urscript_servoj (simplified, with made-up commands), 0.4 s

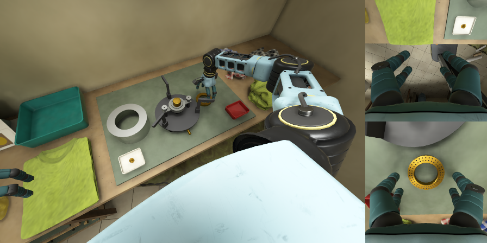R joints 58 64 -75 74 80 -72 16, 489 -454 81, 0 0 -100, 99 -13 1, 101, tips 18 -59 131, 19 59 131, -19 59 131, -19 -59 132. L joints 98 84 -84 132 -79 98 -47, 346 293 313, 0 -2 -100, -11 -99 2, 62, tips 19 39 131, 19 -39 131, -19 -39 131, -19 39 131. Torso joints 780. Base. Head -34 59. Camera 109 -38 664, 43 -29 -86, -56 -83 0
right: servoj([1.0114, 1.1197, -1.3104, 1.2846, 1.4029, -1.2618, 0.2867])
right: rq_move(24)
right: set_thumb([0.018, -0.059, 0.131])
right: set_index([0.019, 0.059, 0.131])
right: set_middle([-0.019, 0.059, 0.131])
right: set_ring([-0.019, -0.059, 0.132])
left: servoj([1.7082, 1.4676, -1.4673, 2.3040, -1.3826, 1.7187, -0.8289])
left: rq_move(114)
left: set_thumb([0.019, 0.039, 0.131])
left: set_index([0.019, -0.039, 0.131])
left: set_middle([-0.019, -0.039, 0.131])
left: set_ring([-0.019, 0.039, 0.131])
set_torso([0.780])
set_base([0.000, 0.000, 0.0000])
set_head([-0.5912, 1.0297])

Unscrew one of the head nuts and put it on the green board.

right: servoj([1.1728, 0.9764, -1.2834, 1.3400, 1.3095, -1.5981, 1.1125])
right: rq_move(109)
right: set_thumb([0.018, -0.039, 0.131])
right: set_index([0.019, 0.038, 0.131])
right: set_middle([-0.019, 0.038, 0.131])
right: set_ring([-0.019, -0.041, 0.132])
left: servoj([1.7084, 1.4653, -1.4672, 2.3009, -1.3824, 1.7193, -0.8296])
left: rq_move(113)
left: set_index([0.019, -0.038, 0.131])
left: set_middle([-0.019, -0.038, 0.131])
set_base([0.000, 0.000, 0.0003])
